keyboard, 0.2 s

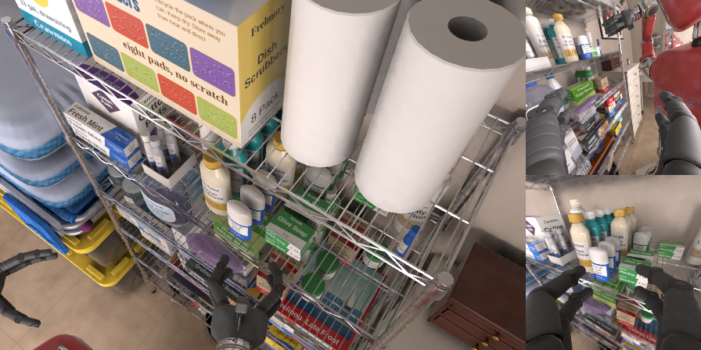R -8 774 304, 13 28 95, 99 2 -14, 71, tips 18 -47 147, 18 40 147, -18 40 147, -18 -40 147. L -471 959 337, 100 7 -6, -7 19 -98, 126, tips 18 74 147, 18 -74 147, -18 -74 147, -18 74 147. Camera 2108, 2 83 56, 100 -2 0

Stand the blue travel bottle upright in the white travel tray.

R> d26 r2 w4 i1 e7 l1 x16 thumb 0 6 0 index 0 -3 0 middle 0 -3 0 ring 0 3 0
